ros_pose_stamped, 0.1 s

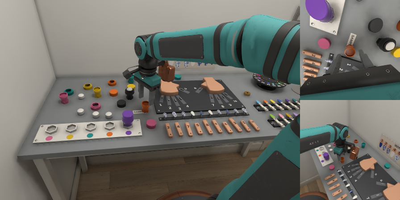R 418 278 66, 0 0 -100, 70 72 0, 54. Camera -226 234 527, 81 3 -59, 8 -100 5
pose: {position: {x: 0.4175, y: 0.2777, z: 0.0659}, orientation: {x: -0.377, y: -0.926, z: -0.002, w: 0.000}}
gripper: {position: 0.0537}

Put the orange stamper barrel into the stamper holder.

pose: {position: {x: 0.4170, y: 0.2778, z: 0.0539}, orientation: {x: -0.377, y: -0.926, z: -0.002, w: 0.000}}
